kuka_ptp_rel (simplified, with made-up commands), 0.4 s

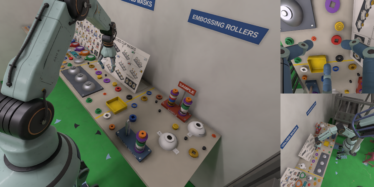R joints -34 35 83 -5 57 72, 469 317 183, 0 0 -100, 81 -59 0, 63, tips 0 -40 146, 34 20 147, -34 20 146. Torso joints 288. Base. Camera 24 -400 678, 57 51 -65, 73 -67 11

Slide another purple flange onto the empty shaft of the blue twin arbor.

PTP_REL {A1 -3.65, A2 13.15, A3 -14.90, A4 -0.53, A5 2.19, A6 -22.16}
GRIP(64.0)
